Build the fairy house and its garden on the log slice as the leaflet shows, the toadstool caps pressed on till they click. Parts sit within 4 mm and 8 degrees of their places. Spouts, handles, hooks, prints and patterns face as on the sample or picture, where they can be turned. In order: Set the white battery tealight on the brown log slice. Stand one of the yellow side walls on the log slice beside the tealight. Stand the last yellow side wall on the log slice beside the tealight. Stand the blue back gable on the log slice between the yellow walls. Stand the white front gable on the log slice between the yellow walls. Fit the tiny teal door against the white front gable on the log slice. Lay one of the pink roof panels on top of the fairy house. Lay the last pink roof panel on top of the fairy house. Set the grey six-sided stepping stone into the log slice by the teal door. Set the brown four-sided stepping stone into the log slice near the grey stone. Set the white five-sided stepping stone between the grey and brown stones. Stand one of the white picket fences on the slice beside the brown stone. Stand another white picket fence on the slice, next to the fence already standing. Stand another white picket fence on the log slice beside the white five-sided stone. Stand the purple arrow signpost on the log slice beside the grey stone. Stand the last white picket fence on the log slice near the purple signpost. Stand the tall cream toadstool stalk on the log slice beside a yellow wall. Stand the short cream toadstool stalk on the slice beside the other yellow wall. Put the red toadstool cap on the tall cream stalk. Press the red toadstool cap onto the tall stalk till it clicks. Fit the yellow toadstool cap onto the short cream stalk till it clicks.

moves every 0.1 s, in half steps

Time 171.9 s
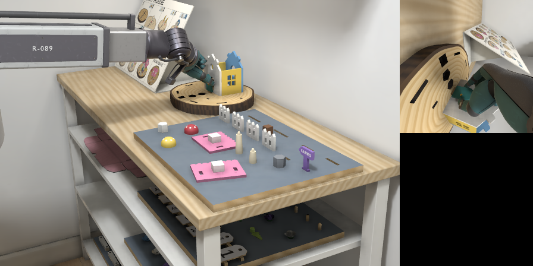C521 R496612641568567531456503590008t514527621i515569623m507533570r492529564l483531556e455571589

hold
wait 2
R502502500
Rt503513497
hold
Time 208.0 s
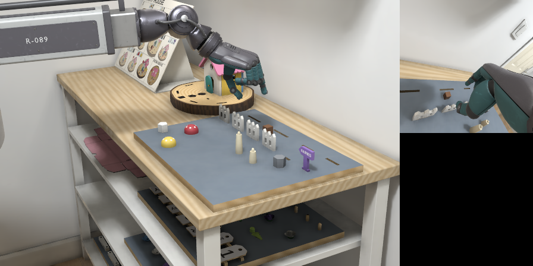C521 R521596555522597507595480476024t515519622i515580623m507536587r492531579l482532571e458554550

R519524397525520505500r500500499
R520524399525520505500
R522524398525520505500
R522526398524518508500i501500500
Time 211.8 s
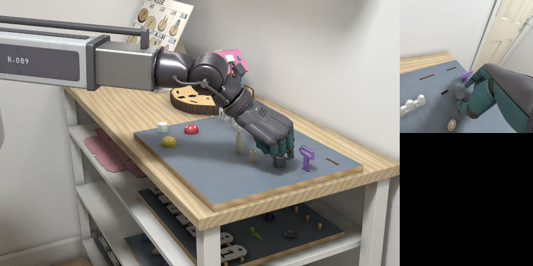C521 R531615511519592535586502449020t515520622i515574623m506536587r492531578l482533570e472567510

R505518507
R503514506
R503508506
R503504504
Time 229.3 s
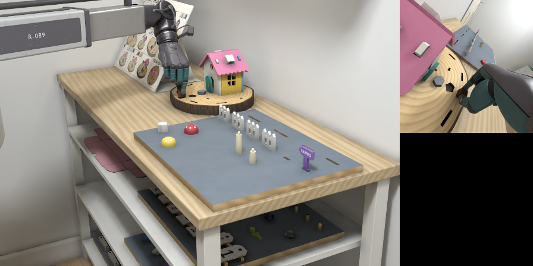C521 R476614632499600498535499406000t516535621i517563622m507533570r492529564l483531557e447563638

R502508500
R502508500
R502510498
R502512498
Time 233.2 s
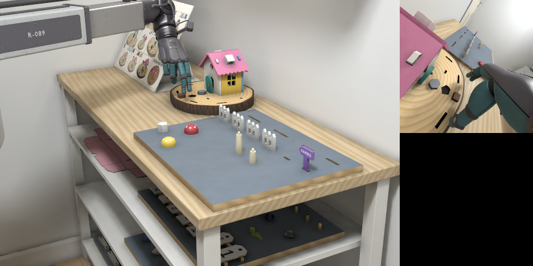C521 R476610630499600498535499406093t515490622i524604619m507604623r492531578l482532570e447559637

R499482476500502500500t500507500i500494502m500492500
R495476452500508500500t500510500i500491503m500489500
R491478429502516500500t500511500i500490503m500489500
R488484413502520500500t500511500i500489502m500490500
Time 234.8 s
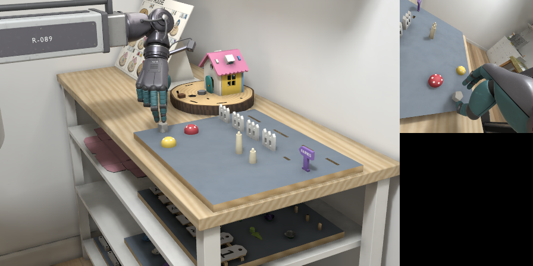C521 R466612570500600502490502401037t515521621i523574623m507573622r492531577l482532569e444560585

Rl500500501
Rm500503501r500500501
hold
hold
R502512500500496502500t500503500i500498500m500497500
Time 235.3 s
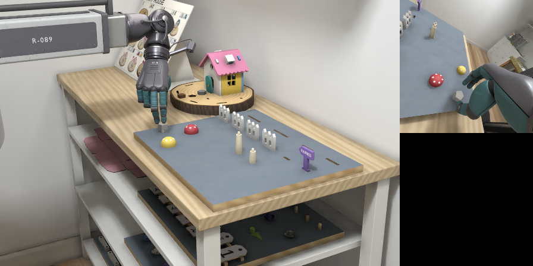C521 R466613571500600502491502400041t515519622i524576623m507576623r492531579l482532571e444560585

R502522500500492502500t500505500i500496500m500495500
R502522500m500495500
R502518502500498500500t500504500i500496500m500495500
R502512502t500503500i500497500m500495500
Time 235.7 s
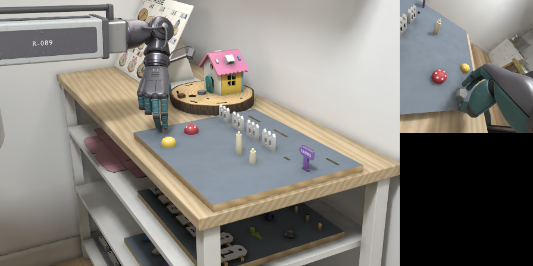C521 R466617571499600502494502400031t515525622i524571623m507570623r492531579l482532571e443564585

R502508500t500503500i500497500m500495500
Rt500503500i500497500m500495500
Rt500504500i500497500m500495500
Rt500504500i500497500m500495500
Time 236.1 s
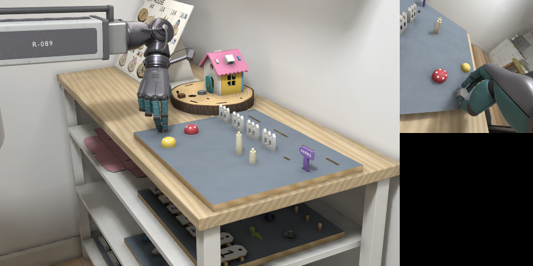C521 R466618571499600502494502400023t515528622i524568623m507564623r492531579l482532571e443565585

Rt500504500i500496500m500495500
Rt500504500m500494500
Rt499499500i500496500m500500499
Ri500496500
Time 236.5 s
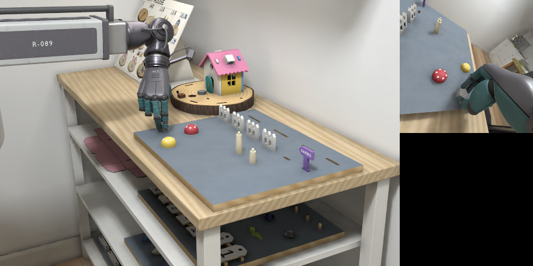C521 R466618571499600502494502400018t515529622i524563623m507561624r492531579l482532571e443565585

Ri500496499
Ri500496499
Rt501508498i500499500m500497499r500500499l501500499
R502498500t501511497i499499500m499496499r500499496l501499497
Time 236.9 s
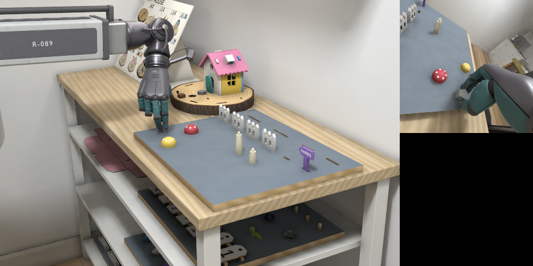C521 R466618571499600502494502400017t515530622i524562623m507561622r492531578l482532570e443565585

R503486504l502499496
R504474511500498500500i499495499m500496499r500499496l502499496
R511472535500488500500t501509498i499493499m500494498r500499496l502500496
R519472557500478500500t501510497r500499496l501499496
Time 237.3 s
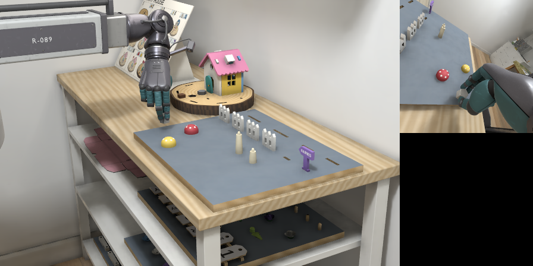C521 R468612576499600502500502400015t515530622i524561623m506560622r492530574l484531564e443561588

R523476569500472500500t501511497r500499496l501499496
R524482573500468500500t502514496m500494498r500499496l501499496
R524486575500464498500t502515495i499493498m500493497r500499496
R522488573500464498500t502516494r500499496
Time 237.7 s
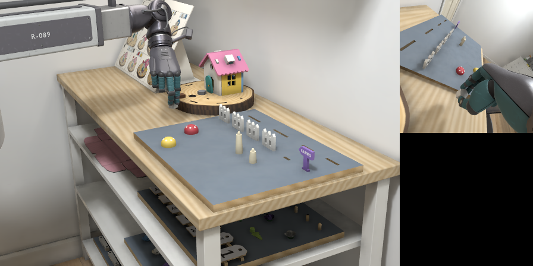C521 R472609591499600501522501402015t515531622i524561623m506560623r492529570l484530560e443557601

R524490573500466500500r500499496l500501499
R524492575502466500500r500500496l500501499
R524494575502466500500i498492498m499492496l500501499
R524494573500466500500
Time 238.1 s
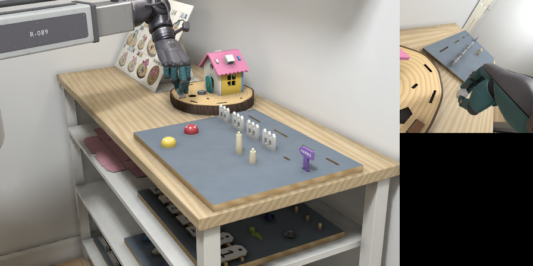C521 R477607607499600500547501412014t515532621i524561623m506561622r492528567l484530558e443556613

R524496573500464498500t501514495r500500497l500501499
R524500575502464498500
R525504577502466500500
R524508573502468500500
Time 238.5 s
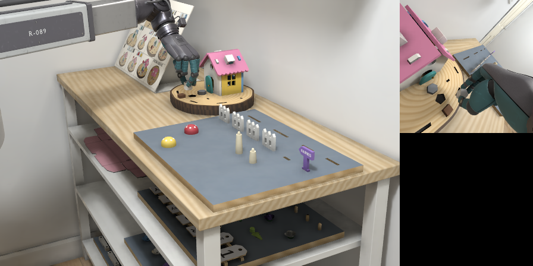C521 R482607624499600500568500427014t515531622i523561623m506560622r492528565l483531556e443556624

R519520556502478500500
R513530536502490500500
R507528517
R503518504
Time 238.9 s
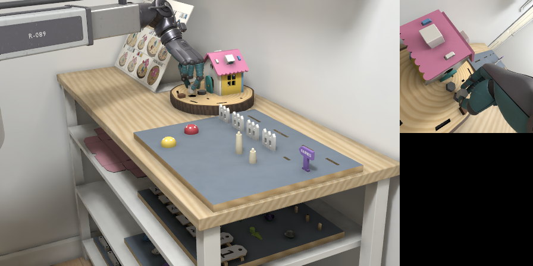C521 R485612634499600500576501435014t515531622i523561623m506560622r492528565l483531556e445560630

R500510498
R502504498500500500500
hold
hold
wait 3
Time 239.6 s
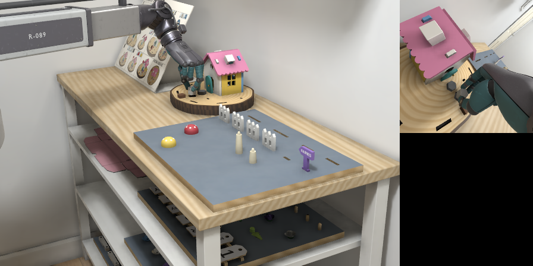C521 R485613633499600500576501435014t515531622i523561623m506560622r492528565l483531556e445561630

R502500498502500500500t500514495r499501498
R500502498504500497500
R500506500
R502508500502500500500
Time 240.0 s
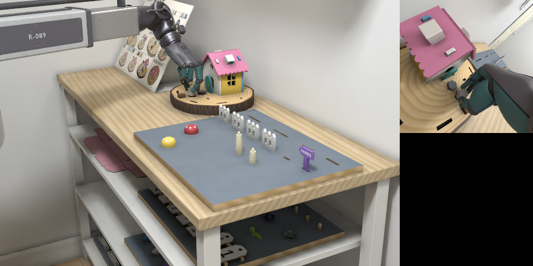C521 R484614634501600502576501435014t514531621i523561623m506560622r492529564l483531556e444562629

R502508500
R502508498
R502508498
R502510498
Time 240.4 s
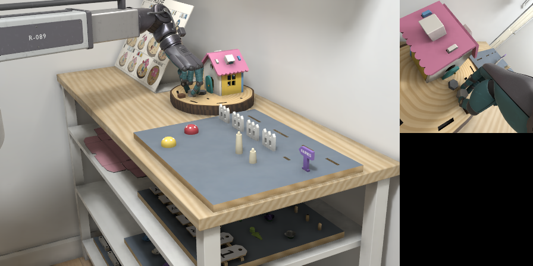C521 R484616634500600502576501435014t515531621i523561623m506560622r492529564l483531556e444563629

R502512498
hold
hold
R502502498t500512496i499493498m500494497r500500499
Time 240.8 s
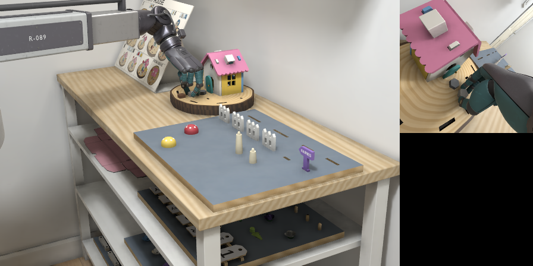C521 R484617634501600502576501435014t515531622i523561623m506560622r492529564l483531556e444565629

Rt500505498i500497499m500497499
Rt500499500i500501500m500501500r499500500l499500500
Rr499500500l499500500
R502500500i500501500m500501500r500500499l501500500
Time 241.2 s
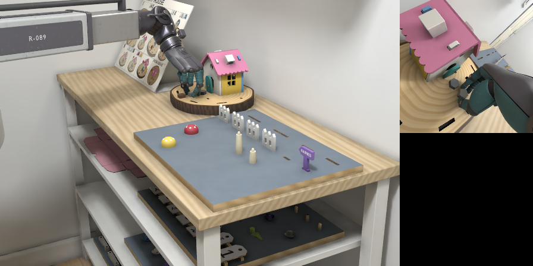C521 R484617633500600502576501435017t515529622i523562623m506561622r491529564l482531556e444565629

R502498500t500499500i500501500m500501500r501500500l501500500
Rt500498500i500503500m500503500r500500501l501500501
R502494498t500495500i500506500m500508500r500500503l500500504
R502480498r500501507l500500504
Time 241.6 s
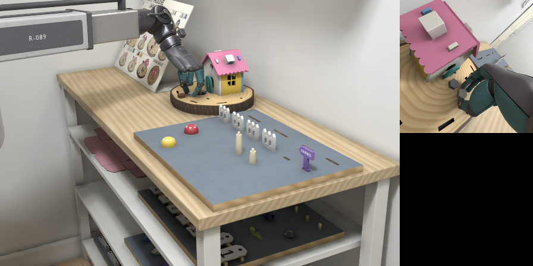C521 R484616633500600502576501435026t515526622i523567623m506567622r492529567l482531558e444564629

R505466493500498500500t500498500i500504500r500501505l500500506
R512464475500488500500l500501509
R520470457498474500500m500501500r499502507l500501509
R523478451498466500500m500501500l500501507
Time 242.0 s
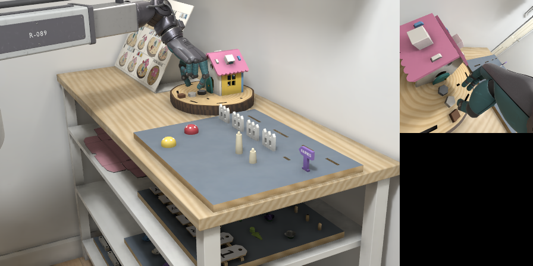C521 R487609627500600501584501445030t515525622i523569623m506570622r491531575l482532567e444558623

R523484451500464500500m500500501r500501503
R523490451500464498500r500500502
R524492453500464498500l500500502
R522492453498464498500
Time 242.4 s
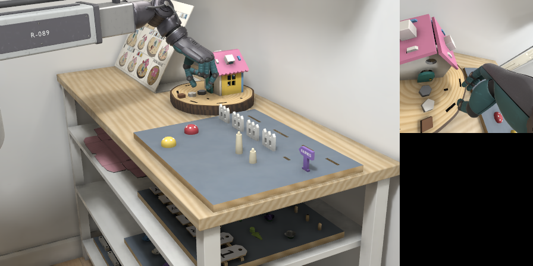C521 R492607617500600501596501471030t515525622i523570623m506570623r491531578l482532570e445556607

R522494453498464500500
R523496451500464500500
R524496453500464500500
R524498453500464498500
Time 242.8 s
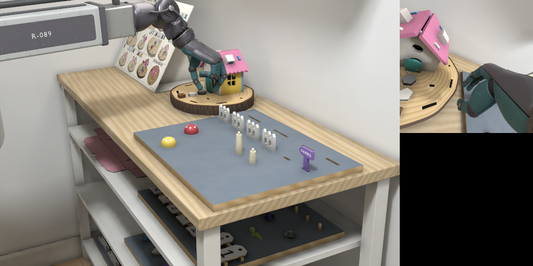C521 R496606608499600500600501495030t515525622i523570623m506570623r491531579l482532571e448555592

R524500453500464498500
R521500451498464500500
R521502451498464500500
R524504453500462500500
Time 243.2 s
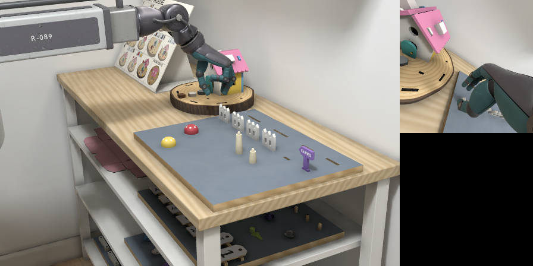C521 R502606596499600500596501527030t515525622i523570623m506570623r491531579l482532571e452555577

R524510453500464500500
R520522457498472500500
R516532464498482500500
R510532480500492500500
